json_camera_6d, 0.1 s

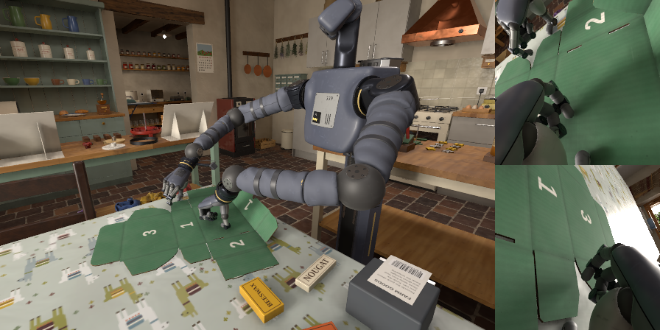R -280 147 956, -29 94 18, -17 13 -98, 34, tips 15 13 109, 15 80 110, 6 44 74, -10 40 66, -21 39 60. L -99 196 817, -1 95 31, 73 22 -65, 26, tips 16 -18 107, 16 -76 108, 6 -43 74, -10 -40 66, -21 -39 60. Base. Camera 433, -1 -95 -30
{"right": {"position": [-0.280, 0.147, 0.956], "rotation": [0.941, 0.313, -0.125, -0.173, 0.129, -0.977], "gripper": 0.034, "thumb": [0.015, 0.013, 0.109], "index": [0.015, 0.080, 0.110], "middle": [0.006, 0.044, 0.074], "ring": [-0.010, 0.040, 0.066], "little": [-0.021, 0.039, 0.060]}, "left": {"position": [-0.099, 0.196, 0.817], "rotation": [0.687, -0.220, 0.692, 0.726, 0.216, -0.653], "gripper": 0.026, "thumb": [0.016, -0.018, 0.107], "index": [0.016, -0.076, 0.108], "middle": [0.006, -0.043, 0.074], "ring": [-0.010, -0.040, 0.066], "little": [-0.021, -0.039, 0.060]}, "base": [0.000, 0.000, 0.000]}

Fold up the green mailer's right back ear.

{"right": {"position": [-0.281, 0.152, 0.951], "rotation": [0.942, 0.310, -0.126, -0.173, 0.130, -0.976], "gripper": 0.034, "thumb": [0.015, 0.013, 0.110], "index": [0.015, 0.080, 0.110], "middle": [0.006, 0.044, 0.074], "ring": [-0.010, 0.040, 0.066], "little": [-0.021, 0.039, 0.059]}, "left": {"position": [-0.096, 0.217, 0.822], "rotation": [0.687, -0.230, 0.689, 0.726, 0.203, -0.657], "gripper": 0.035, "thumb": [0.017, -0.014, 0.110], "index": [0.014, -0.085, 0.111], "middle": [0.006, -0.043, 0.074], "ring": [-0.010, -0.040, 0.066], "little": [-0.021, -0.039, 0.060]}, "base": [0.000, 0.000, 0.000]}
